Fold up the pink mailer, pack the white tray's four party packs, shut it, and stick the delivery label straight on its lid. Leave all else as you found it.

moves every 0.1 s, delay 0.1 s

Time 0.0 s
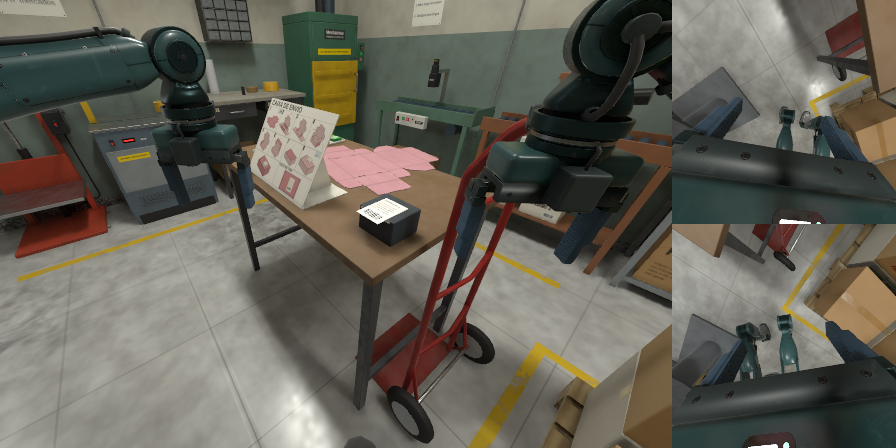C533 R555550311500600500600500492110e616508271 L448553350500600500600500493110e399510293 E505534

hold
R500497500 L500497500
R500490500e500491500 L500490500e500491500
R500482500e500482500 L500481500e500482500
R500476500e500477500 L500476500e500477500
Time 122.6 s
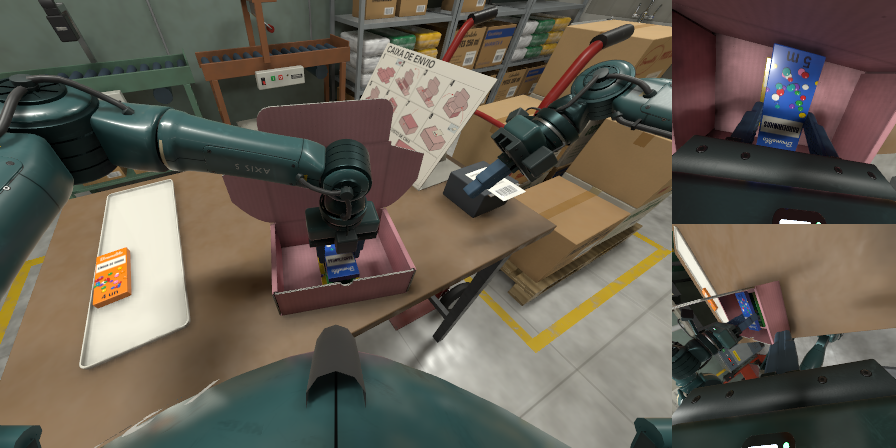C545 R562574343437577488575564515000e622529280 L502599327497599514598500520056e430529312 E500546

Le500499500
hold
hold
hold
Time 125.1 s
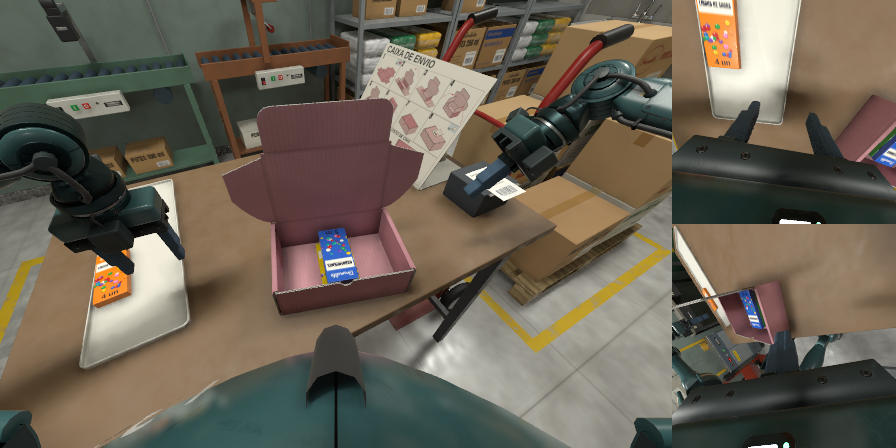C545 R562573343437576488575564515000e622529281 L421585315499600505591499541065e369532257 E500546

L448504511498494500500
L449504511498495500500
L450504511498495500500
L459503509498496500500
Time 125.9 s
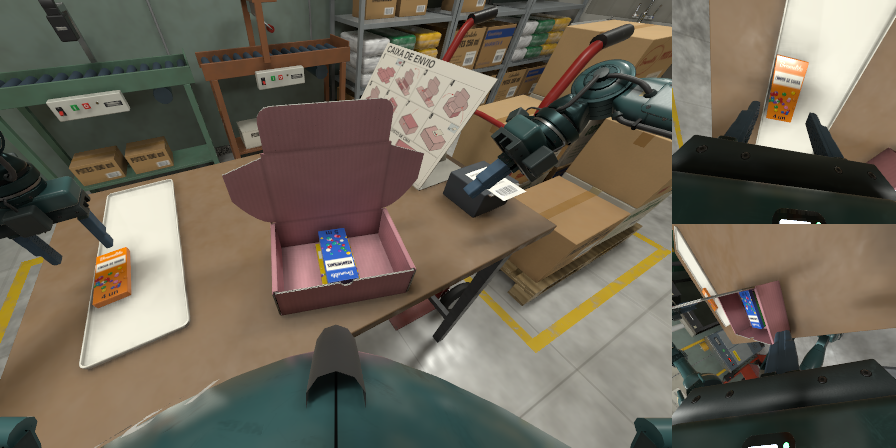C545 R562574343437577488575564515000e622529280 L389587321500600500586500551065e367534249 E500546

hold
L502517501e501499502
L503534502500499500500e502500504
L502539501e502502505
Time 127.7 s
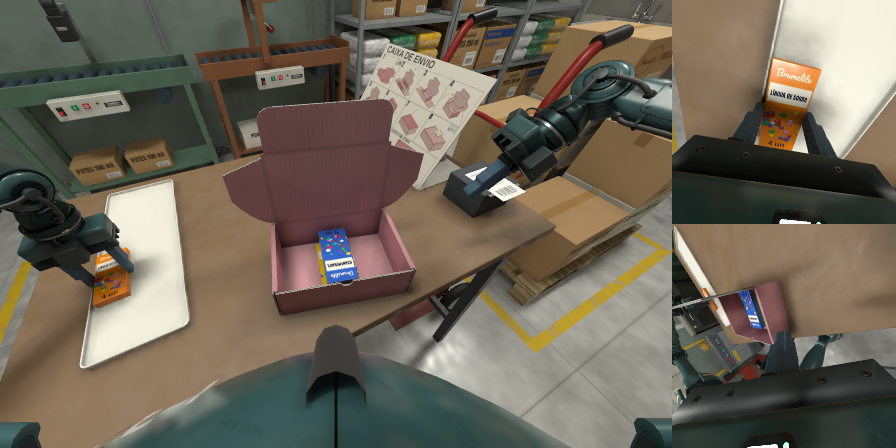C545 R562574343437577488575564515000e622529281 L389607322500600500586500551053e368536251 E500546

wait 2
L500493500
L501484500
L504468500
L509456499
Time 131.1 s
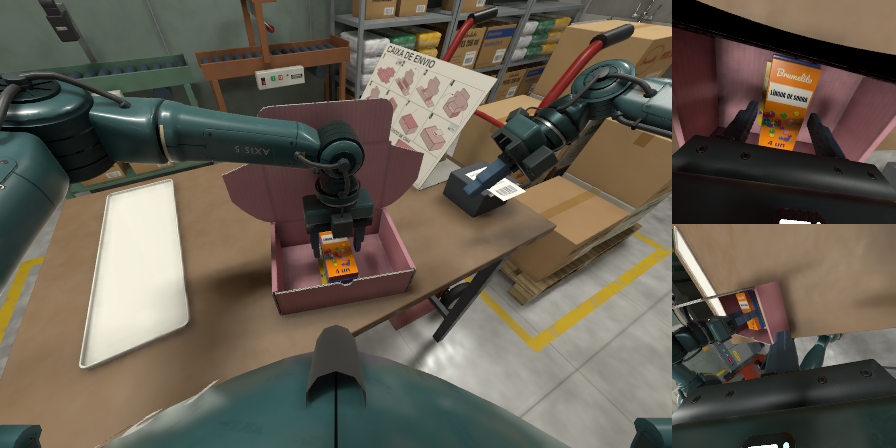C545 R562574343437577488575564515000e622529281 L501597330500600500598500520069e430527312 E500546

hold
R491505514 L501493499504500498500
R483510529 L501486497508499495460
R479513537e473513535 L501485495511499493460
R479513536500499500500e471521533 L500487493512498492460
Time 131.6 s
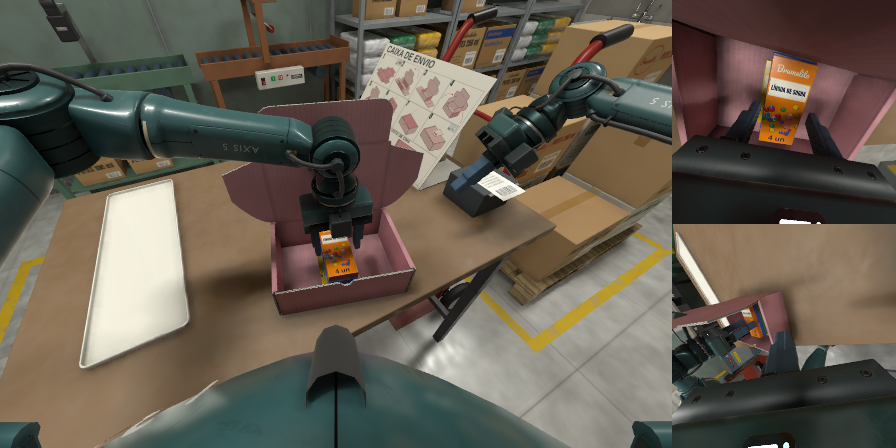C545 R556577353437577488575564515000e615531290 L502593329506599510597492521055e425524311 E500546

R475513529e471519530 L500490489513498491460
R468511521 L499494487514498490460
R462506509 L498498486514499491463
R463503499 L498500487513499491500
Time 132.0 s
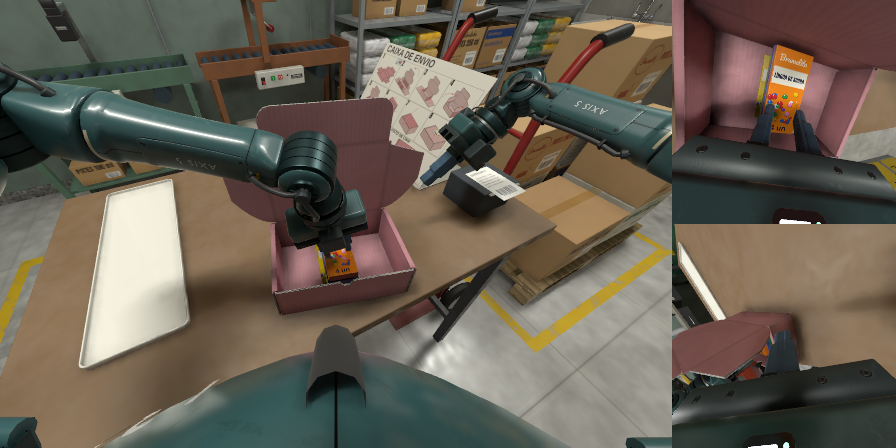C545 R543581362437577487575564516000e604536300 L501590324518594530595475520019e418522308 E500546

R476501495 L499506491508499494500
L499513496
L500516500
L500514500
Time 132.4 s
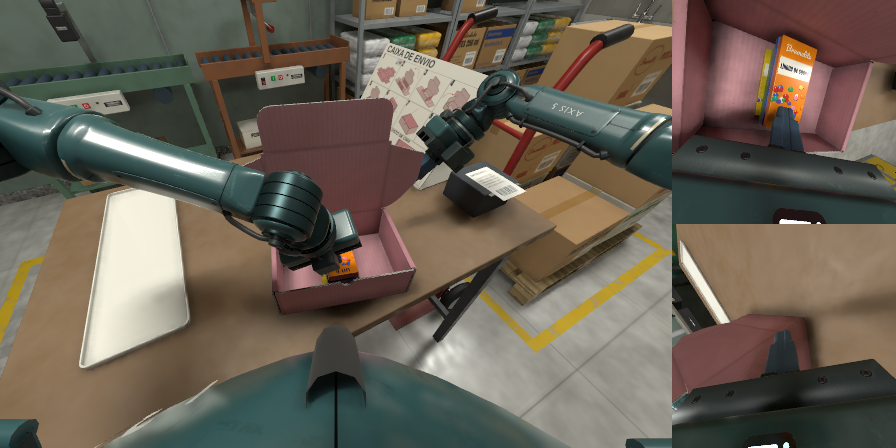C545 R537581361437577487575564516000e603536301 L501594321523590536593469519000e416525308 E500546

R500500500 L500508500
hold
hold
hold
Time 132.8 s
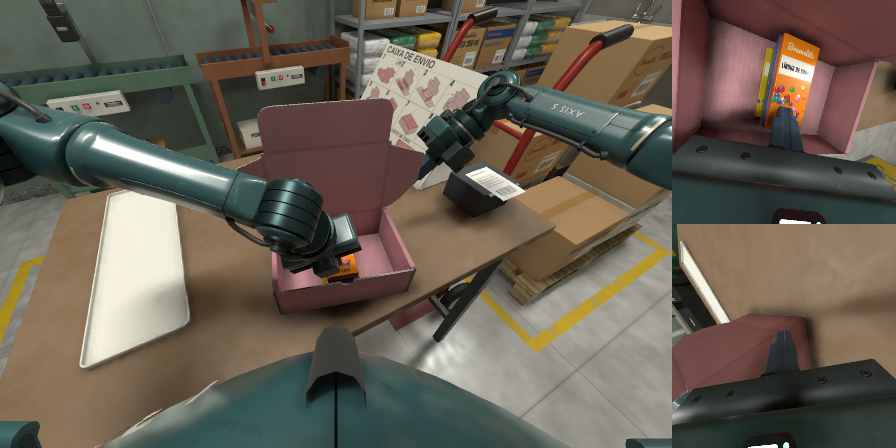C545 R537581361437577487575564516000e603536301 L501594322523590537593468519000e416526308 E500546

R503500491
R506500482
R507500479501502500500
R503500479503503501500
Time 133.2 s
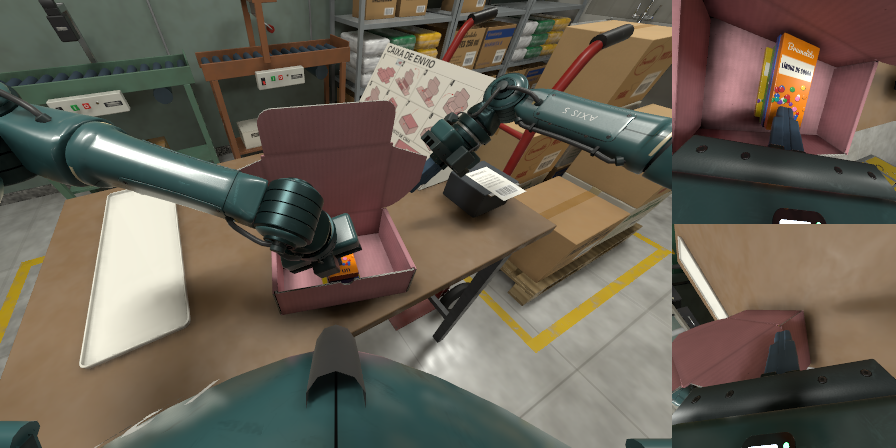C545 R539581355437577489575564515000e609536296 L501594322523590537593468519000e416526308 E500546

R499499478506505501500
R494497476507506502500
R487494475508506502500
R481493477508507502500e515493481
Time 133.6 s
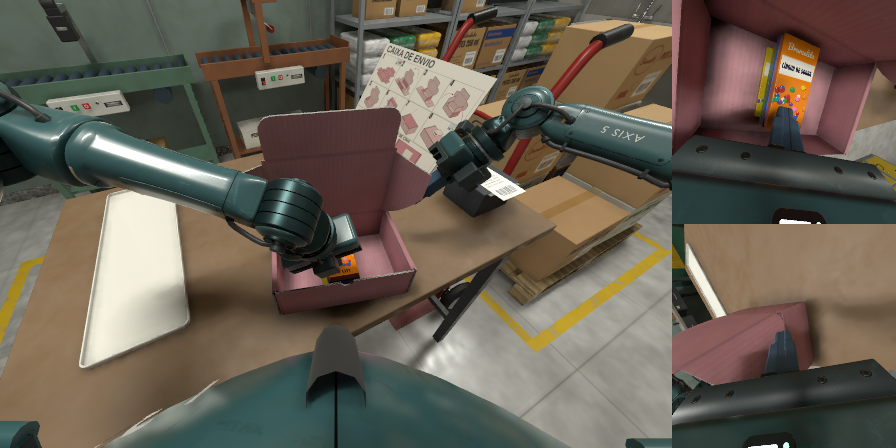C545 R537580346435576502575564516000e618536287 L501594321523590537593468519000e416526308 E500546

R475493482508507502500e509493489
R472494488508507502500e503494496
R472497494508507502500e497494503
R473499500509507502500
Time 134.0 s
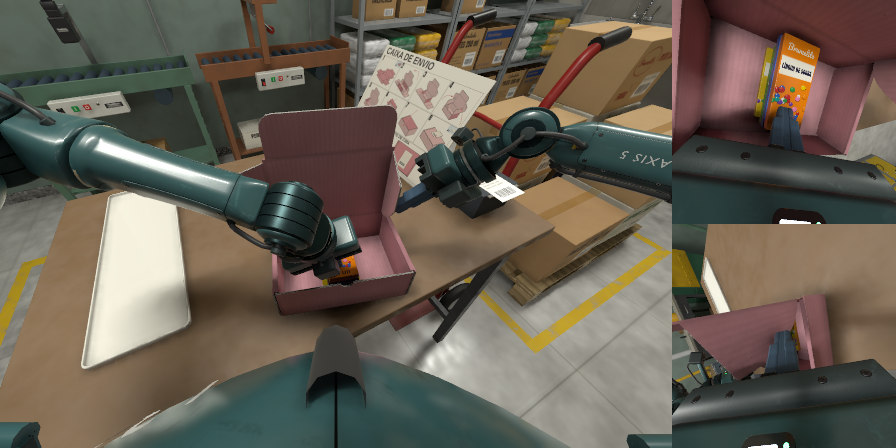C545 R526578340435573519576564515000e620533284 L501594322523590537593468519000e416526308 E500546

R475499505509507502500
R476499509508507503500
R479500513507506502500
R483501516506505502500
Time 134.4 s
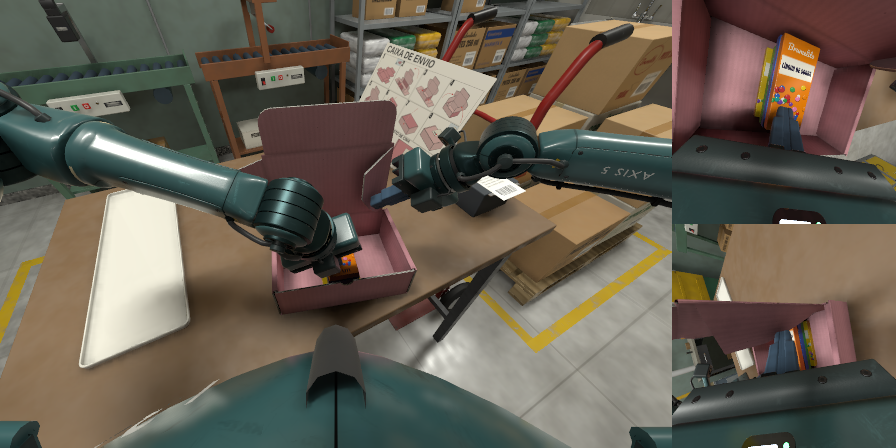C545 R517577343435568534575564515000e617532289 L501594322523590537593468519000e416526308 E500546

R488501518504503501500
R492501516
R496500511 L498508500
hold
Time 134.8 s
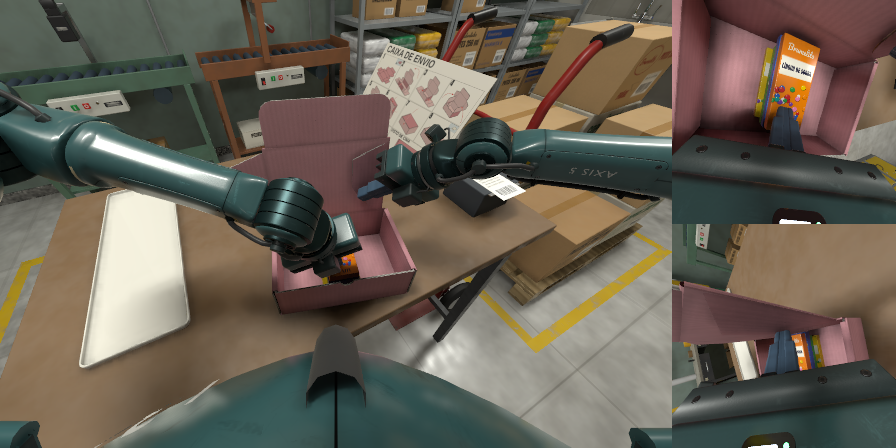C545 R513578349435566538575564516000e613532293 L501594322523590537593468519000e416526308 E500546

hold
R500501502
hold
hold
hold
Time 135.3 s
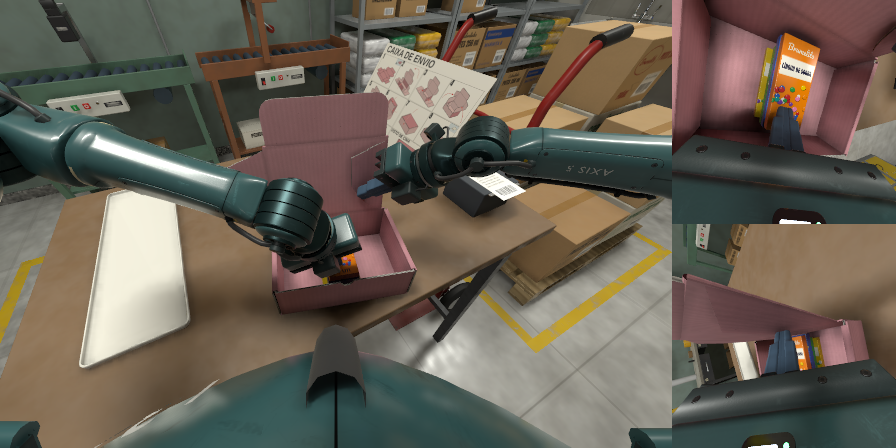C545 R513578349435566538575564516000e613532293 L501594322523590537593468519000e416526308 E500546

R501501499
R506501490498499500500
R512501481496497499500
R520500480494495498500
R526501483491492498500
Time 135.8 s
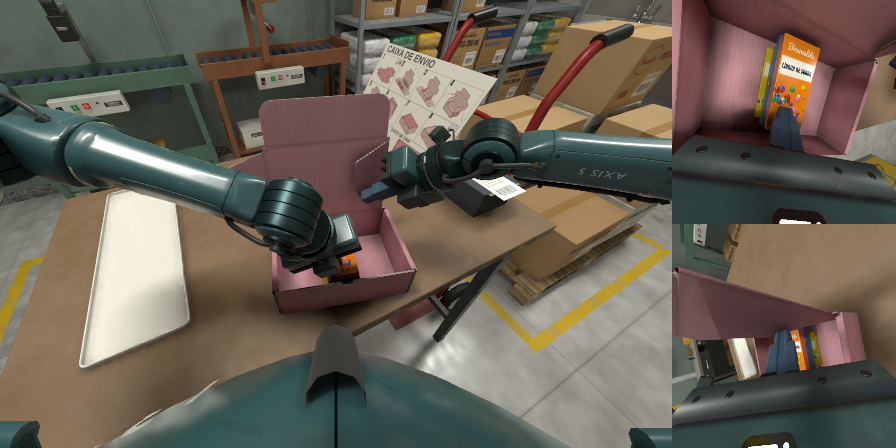C545 R516578344435568534575564515000e617532288 L501594322523590537593468519000e416526308 E500546

R531501490489491498500
R533501498489490498500e508503490
R536503509489490498500e501503498
R535506517490491498500e496503505
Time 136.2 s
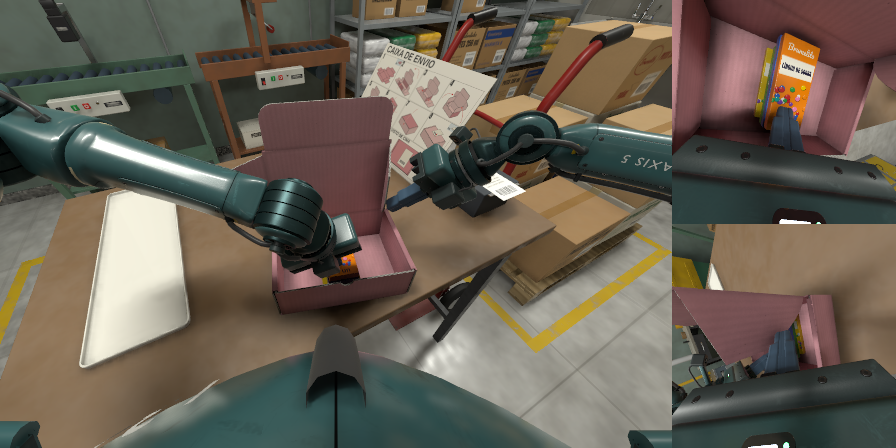C545 R529579341434574515575564516000e621535283 L501596322523590537593468519000e416527308 E500546

R523505513493494499500
hold
R501500501
R500501501
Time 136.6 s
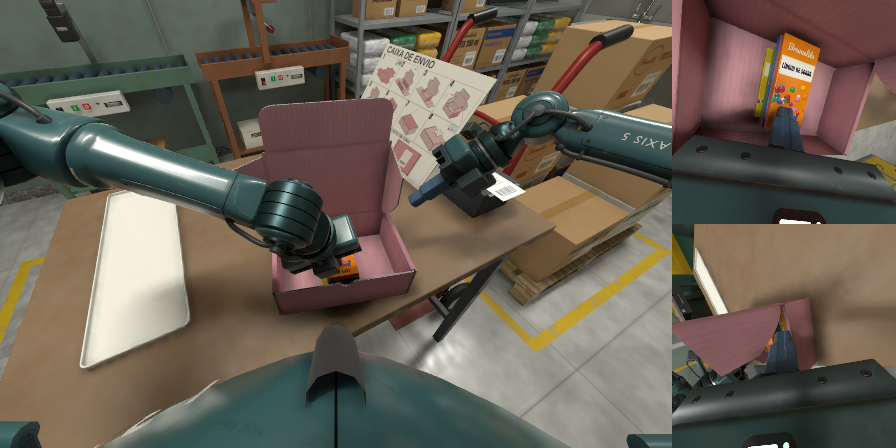C545 R537580345434575504575565516000e620535285 L501595322523590537593468519000e416526308 E500546

hold
L496500499
L490483495
L481467493498501499500
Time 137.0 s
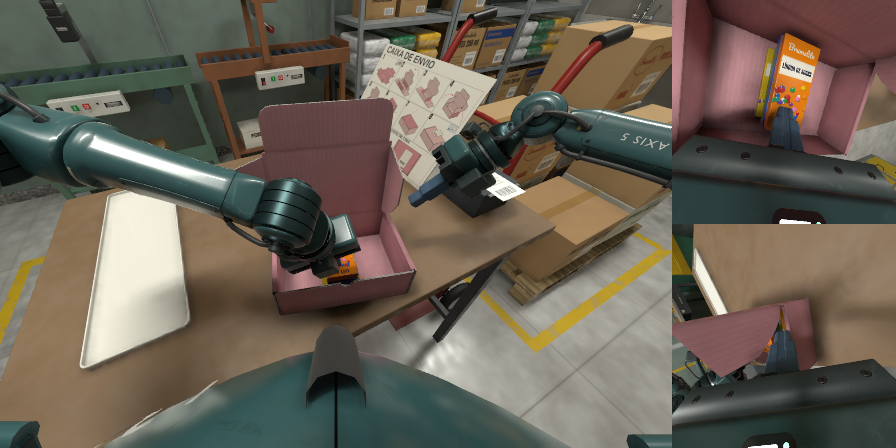C545 R538580345434575504575564516000e620535284 L499592320523590536593469519000e414524307 E500546

L472462491498502495500e456482474
R500500492500500499500 L463471492496503492500e445493464
R500498474501501497500 L457480494495503491500e439504455
R497497459503502494500 L454486498496503491500e440512448
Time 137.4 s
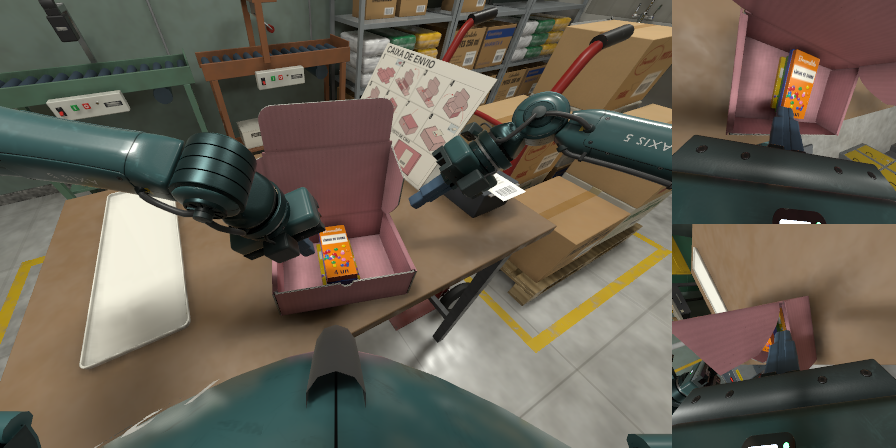C545 R538580340436576505576563516000e622534282 L485579317533589531590461518000e393521292 E500546

R490499454505502492500 L452491502496503492500e448515445
R480503461506502490500 L452494507496503492500
R467508474506502489500 L453496513496504492500
R458512486505502489500 L454497517496504492500
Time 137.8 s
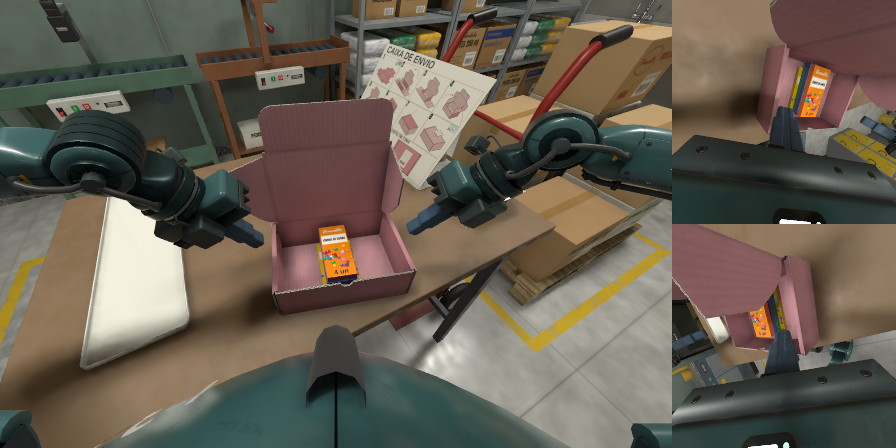C545 R529580325447584514584550518000e623530280 L465576320545586525586451516000e374528270 E500546

R455516493505502489500 L455498520495503492500
R456520495506503489500 L458500523496503492500
R458525496506503490500e449494544 L463503528496504492500
R466526498505503492500e453499535 L474507534496504492500
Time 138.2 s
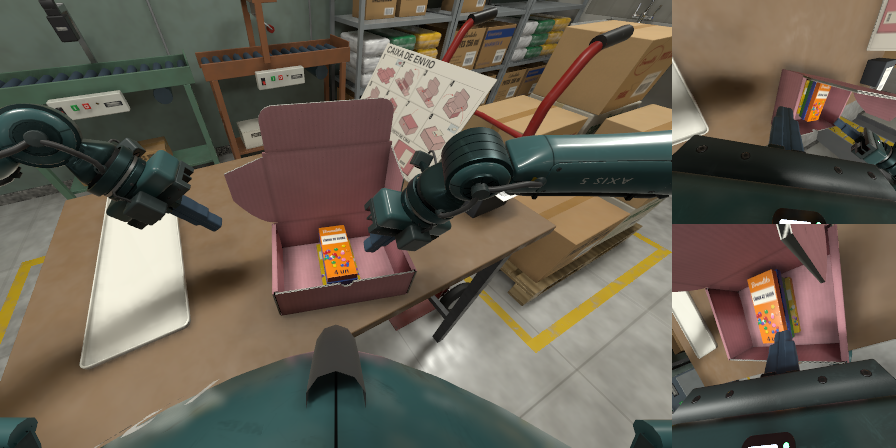C545 R513587322460589521591537519000e610527294 L449575328555581518580442515000e370532261 E500546

R482522500e474504518 L494510540497503493500
R496518500501500499500 L516511537498502496500e517501538
R502516500500500500500 L535508526e518497536
R501512500 L539504515e517495530
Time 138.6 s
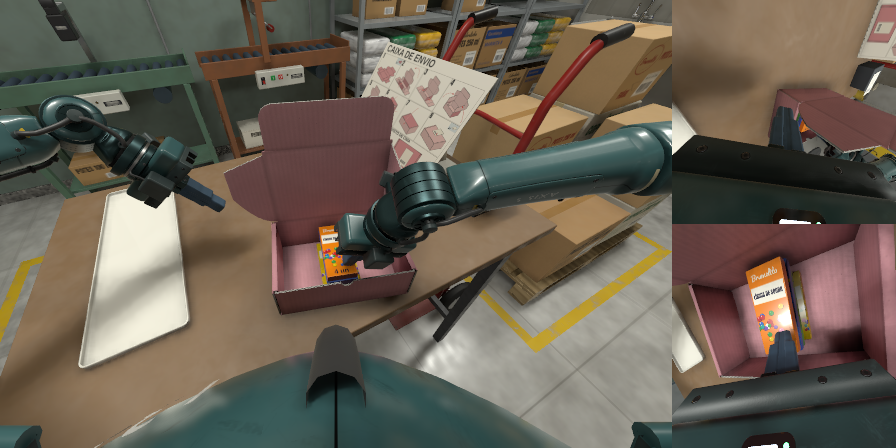C545 R506595322465590525593531518000e597528304 L451579344563577512575436515000e376533274 E500546

R500511500 L524503506
hold
hold
L500500501500500499500
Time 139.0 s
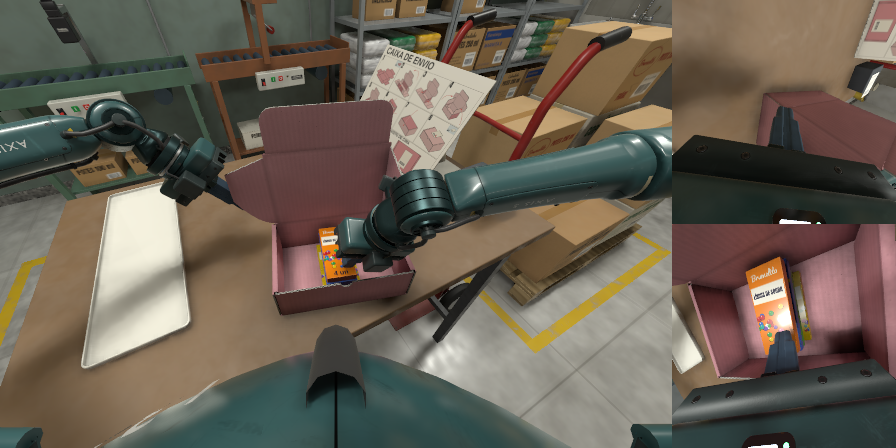C545 R506596322465590526593531518000e598529304 L457580346563577512576436515000e378533278 E500546

hold
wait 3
L500501501
hold
hold
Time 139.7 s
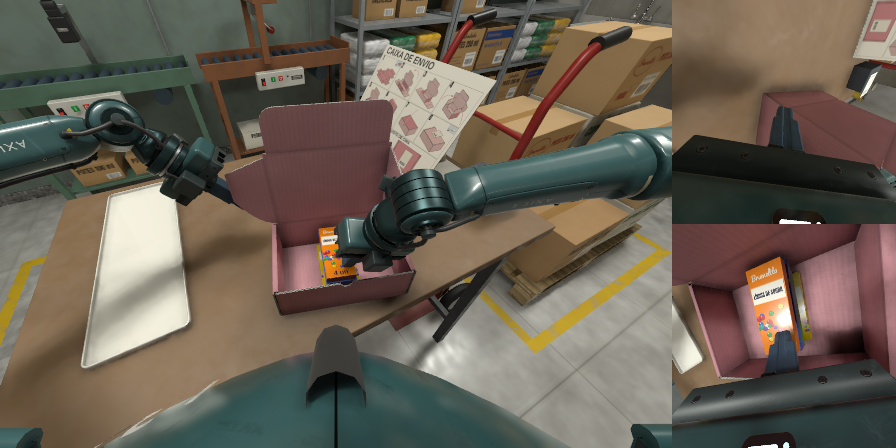C545 R506596322465590526593531518000e597529304 L457580346563577512575436515000e378533278 E500546

L501501493
L502501484500501500500
L504500479502499500500
L506500480504497501500
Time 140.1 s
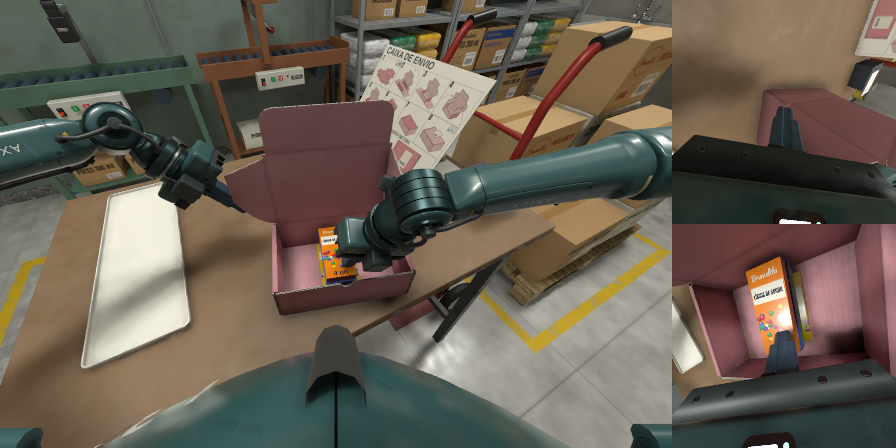C545 R506596322465590526593531518000e597529304 L458580341563577512575436514000e376533275 E500546

L510499480505495501500
L515497481507494501500
L522495482508494502500
L527493486508493502500
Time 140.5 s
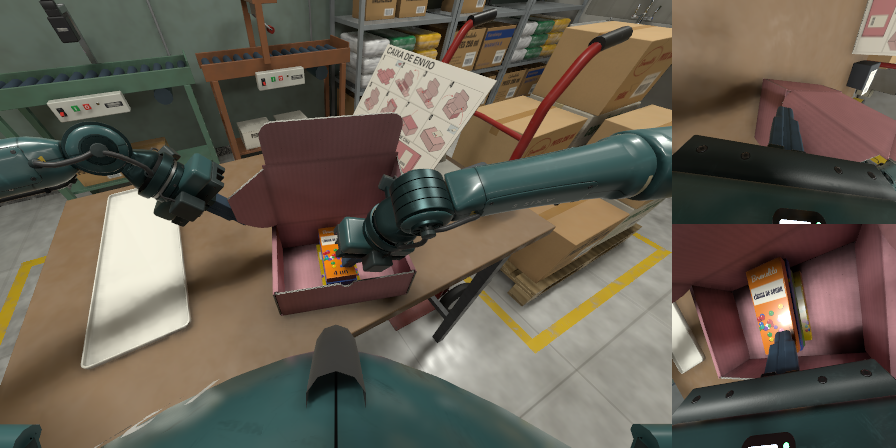C545 R506596322465590526593531518000e598529304 L463580333560576525576436514000e374532270 E500546

L530492492509493501500e509489513
L531493499509493501500
L530496505509493501500
L527498510509493501500
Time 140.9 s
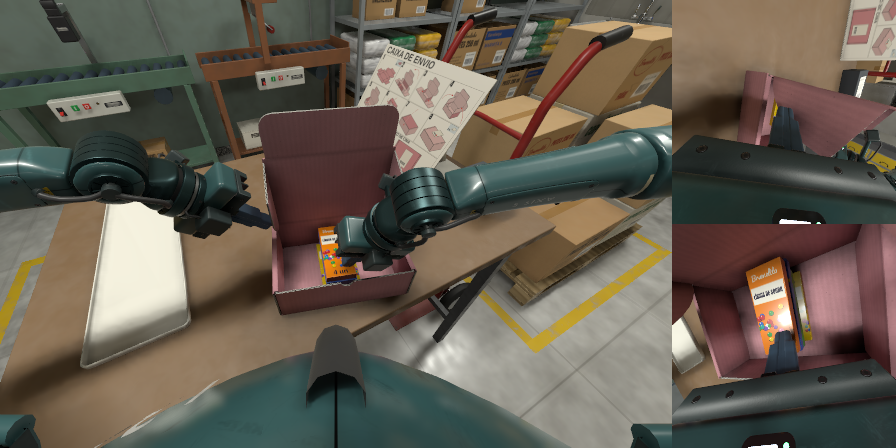C545 R506596322465590526593531518000e598528304 L474577331554574540576437514000e378528277 E500546

L523499514508493501500
L519499518508494500500
L514500521508494500500
L510501522507495501500
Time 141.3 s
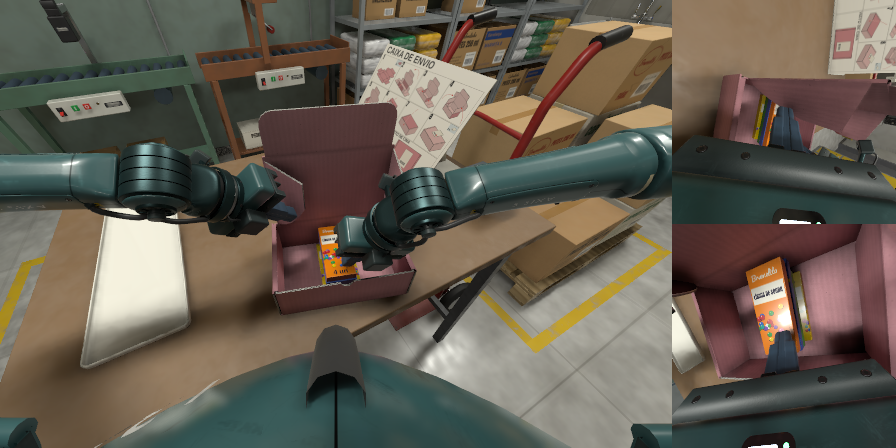C545 R506596322465590526593531519000e598528304 L483576336549569554575436514000e385529287 E500546

L506501521504497501500
L502501519
L499501513
L499500506
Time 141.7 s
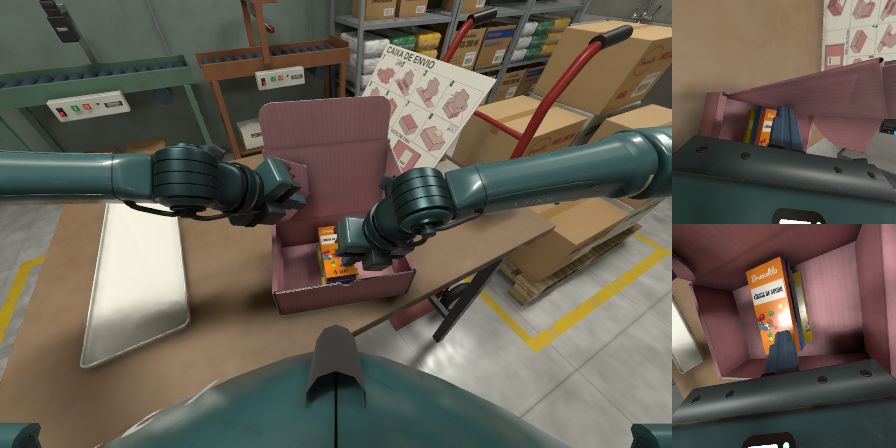C545 R506596322464590526593531519000e598528304 L485576344546567559575436514000e388529290 E500546

hold
hold
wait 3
L500501499
L499501489499501500500
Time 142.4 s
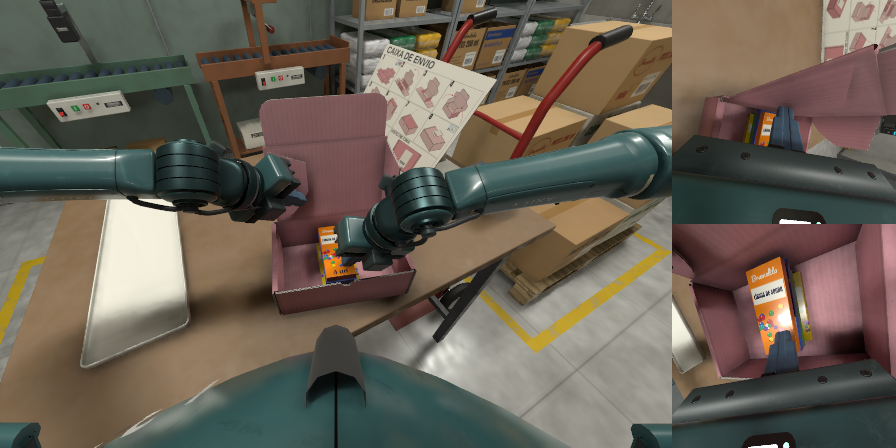C545 R506596322464590526593532519000e598528304 L484576344546566559575436514000e388529290 E500546

L497501479497502499500e490497490
L490501474493505499500e485494482
L483502474490508499500e480493474
L475501480489509498500
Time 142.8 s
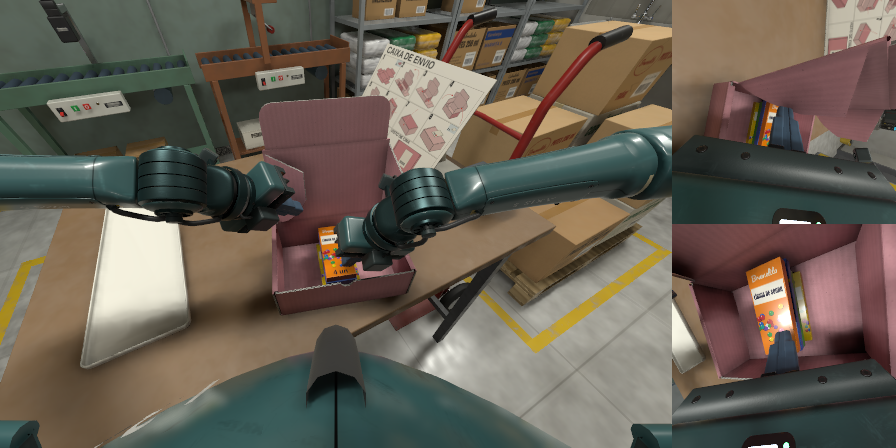C545 R506596322464590526593532519000e597528304 L483576337548569554575436514000e384528286 E500546

L470501486488509498500
L463504496488509498500
L461507503490509498500
L473505504494506498500
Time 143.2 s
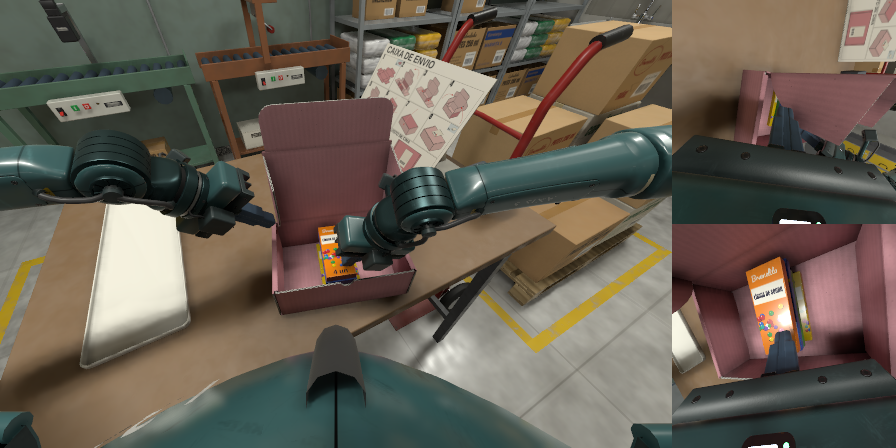C545 R506595322464590526593532519000e598528304 L468577331557575534576436514000e374529269 E500546

L490502502
hold
hold
hold
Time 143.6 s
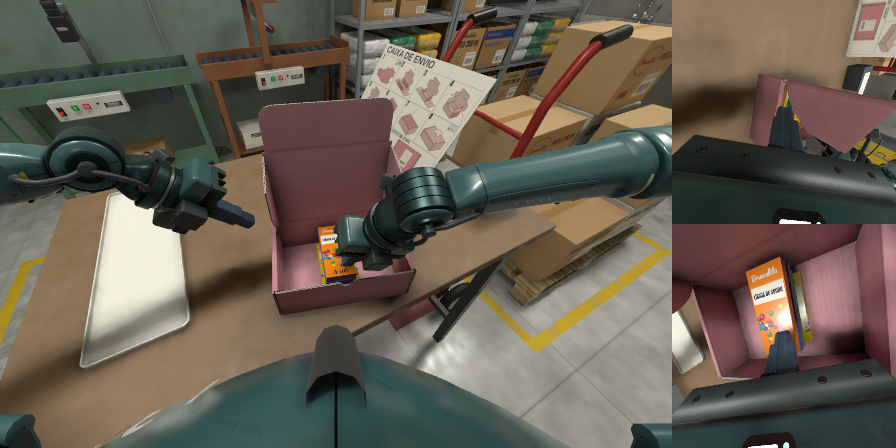C545 R506595322464590526593532519000e598528304 L463578331559575529575436514000e373530268 E500546

hold
hold
R506492497495499497540 L492488498498498500540
R512475494492499494540 L484476495496495500540
R522466497492498494540 L481468494493490501540
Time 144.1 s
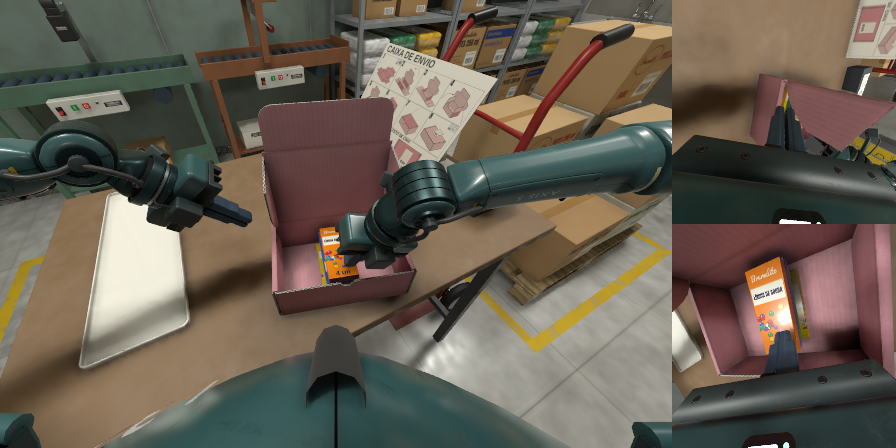C545 R508591321468592521594529518006e598524303 L460573330558576529575436518011e372529264 E500546

R533472499492498495540 L484468495491486501540
R542484504492498495540 L489467500490484501540
R546494506492498495540 L492466503489484501540e503484504
R546502509492498495540 L497465506489484501540e508479512
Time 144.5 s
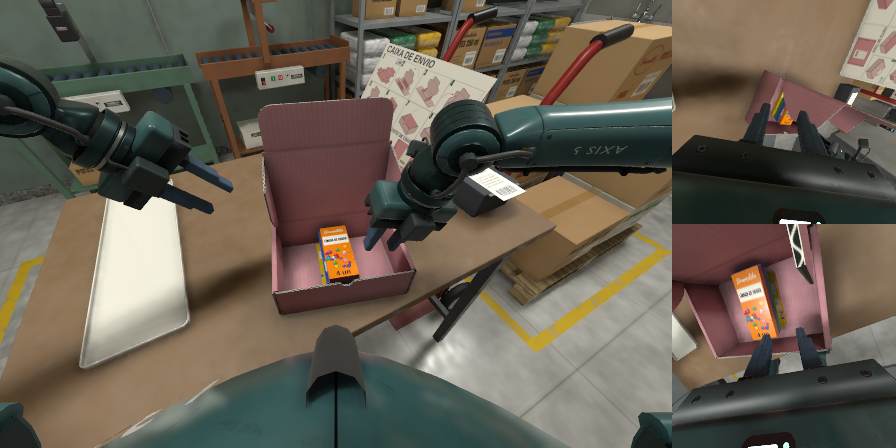C545 R524583322475596509596524517042e609522295 L455559329551581530569441542047e372525262 E500546

R546507511492499495537 L501466509489484501500e511477516
R544513514493499494500 L505467511490484501500
R539517515493498494500 L506467512490484500500
R524519510 L508468512490484500500
